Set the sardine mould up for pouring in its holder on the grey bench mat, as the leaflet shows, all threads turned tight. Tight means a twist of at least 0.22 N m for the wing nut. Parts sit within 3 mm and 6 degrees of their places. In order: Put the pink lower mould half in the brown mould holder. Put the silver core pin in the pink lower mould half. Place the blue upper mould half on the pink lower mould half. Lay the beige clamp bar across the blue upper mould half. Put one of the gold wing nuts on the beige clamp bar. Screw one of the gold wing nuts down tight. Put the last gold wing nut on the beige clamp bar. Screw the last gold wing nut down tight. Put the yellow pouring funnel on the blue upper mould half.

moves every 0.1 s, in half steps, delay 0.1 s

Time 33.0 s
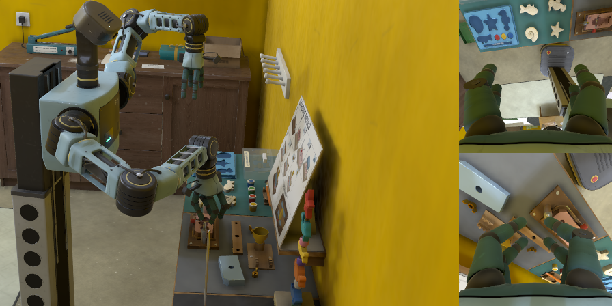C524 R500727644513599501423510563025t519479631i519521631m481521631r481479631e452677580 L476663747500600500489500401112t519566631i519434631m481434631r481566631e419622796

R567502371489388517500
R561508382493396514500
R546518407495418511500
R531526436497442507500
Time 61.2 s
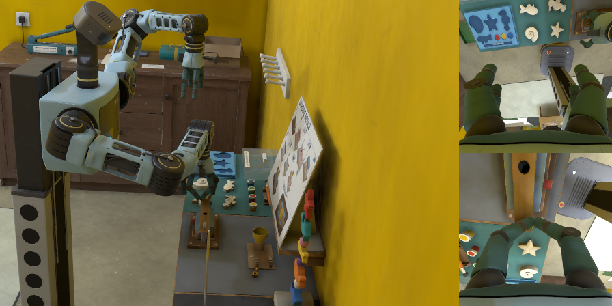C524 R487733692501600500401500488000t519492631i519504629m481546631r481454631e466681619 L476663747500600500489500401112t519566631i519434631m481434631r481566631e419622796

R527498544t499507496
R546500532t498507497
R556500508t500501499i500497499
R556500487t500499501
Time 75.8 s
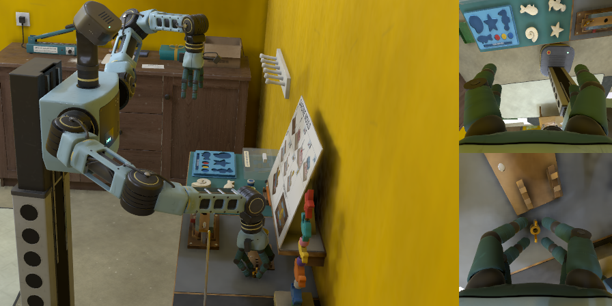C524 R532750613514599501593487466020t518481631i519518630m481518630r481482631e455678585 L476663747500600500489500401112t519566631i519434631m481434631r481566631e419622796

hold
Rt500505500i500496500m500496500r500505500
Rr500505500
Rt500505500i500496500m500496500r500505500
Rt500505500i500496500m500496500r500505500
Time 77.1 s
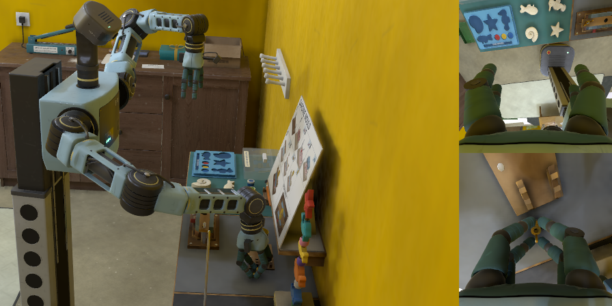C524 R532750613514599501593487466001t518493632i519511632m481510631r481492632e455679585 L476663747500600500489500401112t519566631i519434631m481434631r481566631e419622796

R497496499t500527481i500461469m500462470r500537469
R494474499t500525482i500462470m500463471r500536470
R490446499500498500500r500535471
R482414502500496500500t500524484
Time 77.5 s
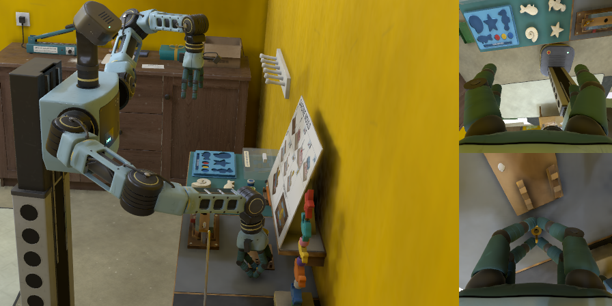C524 R532749614514599501593487466000t518496630i519509630m481508630r481495630e455678584 L476663747500600500489500401112t519566631i519434631m481434631r481566631e419622796

R472392512499490503500
R453388531498474504500
R435398553496456508500
R418422575495438511500
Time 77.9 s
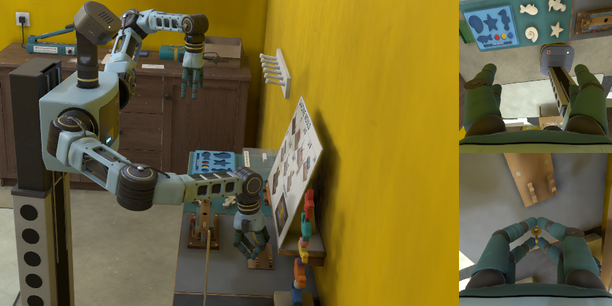C524 R528733615514599501595487472000t518496630i519509630m481508630r481495630e452672579 L476663747500600500489500401112t519566631i519434631m481434631r481566631e419622796

R407444591496426512500
R403460599499418513500
R400468603499416513500
R404470598501418512500
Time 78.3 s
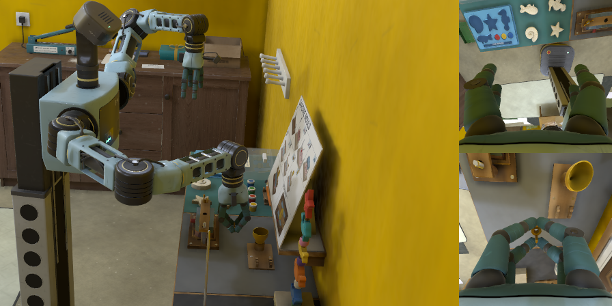C524 R513722630508600503599492511000t518496630i519509630m481508630r481495630e451668577 L476663747500600500489500401112t519566631i519434631m481434631r481566631e419622796

R411474591502424511500
R426478573503438508500
R443484555503452508500
R465490533
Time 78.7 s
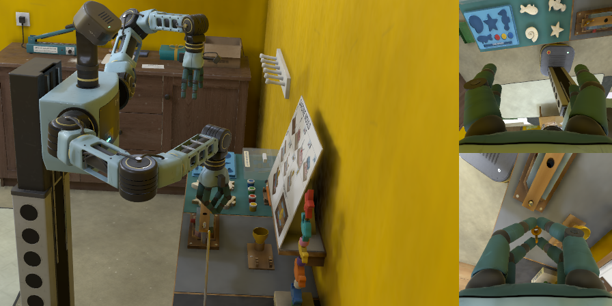C524 R498718645501600505584497553000t518496630i519509630m481508630r481495630e454666580 L476663747500600500489500401112t519566631i519434631m481434631r481566631e419622796

R482496517502486503500
hold
hold
hold
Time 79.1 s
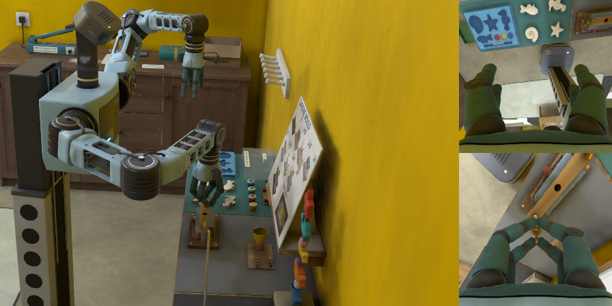C524 R494716650498600506577498564000t518496630i519509630m481508630r481495630e455666581 L476663747500600500489500401112t519566631i519434631m481434631r481566631e419622796

R497512499
R498526497
R498542497
R498552497
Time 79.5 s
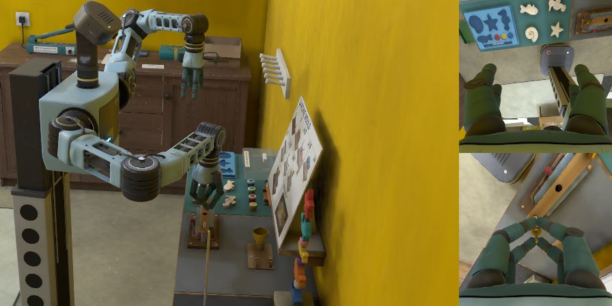C524 R494719650498600506577498564000t518496630i519509630m481508630r481495630e455667581 L476663747500600500489500401112t519566631i519434631m481434631r481566631e419622796

R496556498
R496552498
R497540499
R497530499
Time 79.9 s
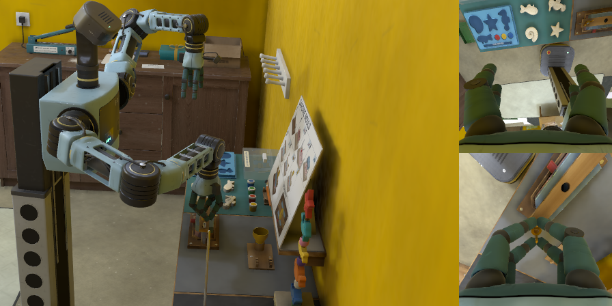C524 R494729649498600506577498564000t518496630i519509630m481508630r481495630e454671581 L476663747500600500489500401112t519566631i519434631m481434631r481566631e419622796

hold
R497508499
hold
hold
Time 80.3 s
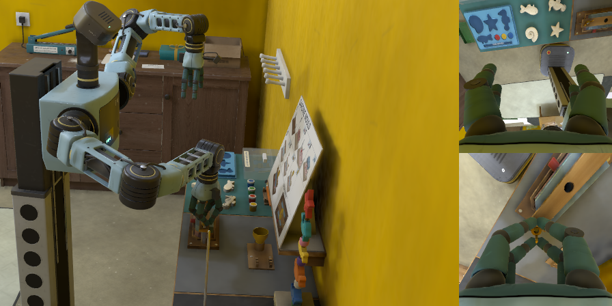C524 R494732649498600506577498564000t518496630i519509630m481508630r481495630e454673582 L476663747500600500489500401112t519566631i519434631m481434631r481566631e419622796

Rt500523485i500462470m500463471
hold
R497502499500504500500t500521487i500465473m500466474r500533475
R497506499500512500500t500520488i500466475m500467476r500531477
R497508499500532500500t500519489i500467477m500468478r500530478
R497506499500562500500i500468478m500469479r500529479e498500497
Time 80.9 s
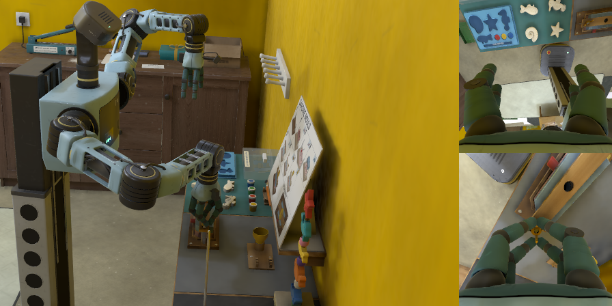C524 R494732649498600506580498560000t518495630i519509630m481508630r481495630e454673582 L476663747500600500489500401112t519566631i519434631m481434631r481566631e419622796

R497504499500590500500t500518490i500469479m500470480r500528480
R496502501500606500500i500470480r500528481
R496502501500614500500t500518490m500471481
R496502501500616500500
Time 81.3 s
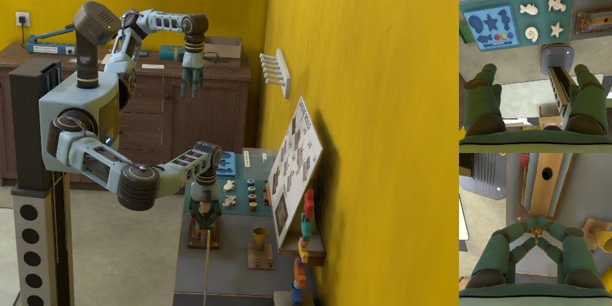C524 R494733650501600506599498513000t518495630i519508630m481508630r481495630e454673581 L476663747500600500489500401112t519566631i519434631m481434631r481566631e419622796

R498502501500616500500
R498502501500616500500t500517491i500471481r500527482
R498502501500608500500
R498502501500596500500
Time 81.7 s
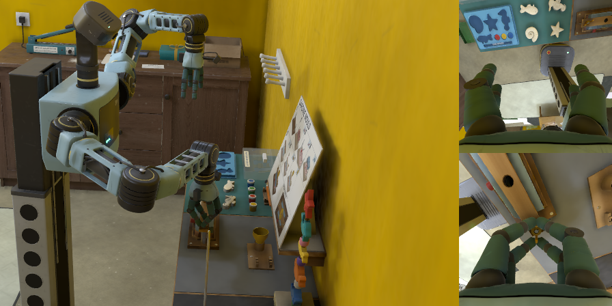C524 R494733650505600503585498447000t518495630i519508630m481508630r481495630e453675581 L476663747500600500489500401112t519566631i519434631m481434631r481566631e419622796

R498502501500570500500
R498502501500540500500
hold
hold
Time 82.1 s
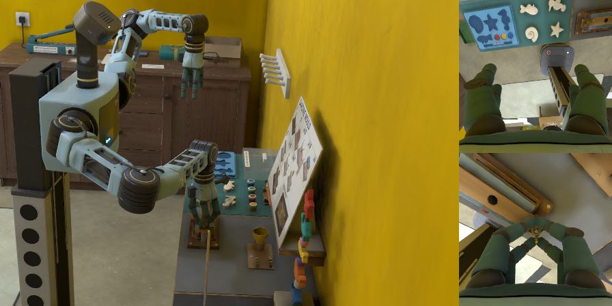C524 R494733650506600501559498419000t518495630i519508630m481508630r481495630e454676582 L476663747500600500489500401112t519566631i519434631m481434631r481566631e419622796

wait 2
Rt500500499i500493498m500505499r500494500
Ri500491497m500507501r500492502
Rt500501498m500509502r500489503
Rt501503497i500489495m500511502r500488503
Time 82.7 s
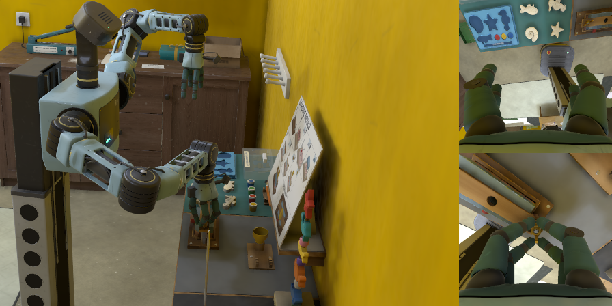C524 R494733650506600501558498418000t518493630i519509630m481511630r481491630e454676582 L476663747500600500489500401112t519566631i519434631m481434631r481566631e419622796

Rt501506497i500489495m500510502r500489502
R497500499t501508498i500489495m500509501r500491501
Rt500511498i500489495m500509501r500491501
Rt500511498m500508500r500491500
